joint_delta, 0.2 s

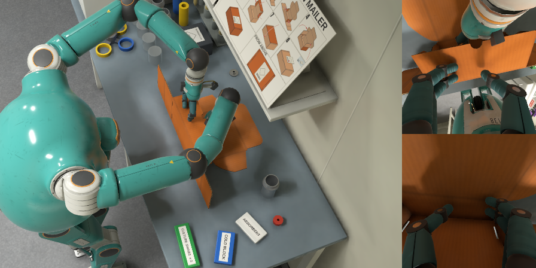R joints 93 22 -74 54 100 -99 131, 486 -27 25, -37 -4 -93, 17 -98 -3, 59, tips 0 -39 145, 12 38 147, -12 38 147. L joints 110 44 -82 90 -66 84 -35, 448 27 168, -14 -11 -99, -22 -97 13, 42, tips 0 31 146, 12 -28 146, -12 -28 147. Torso joints 467. Base. Camera 71 -927 1662, 22 48 -85, 94 -35 4

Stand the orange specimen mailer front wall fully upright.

R489498502489501510481501t500500500i500501502m500499500 L498491506498495532335498t500498499i500500500m500501500 B500500500
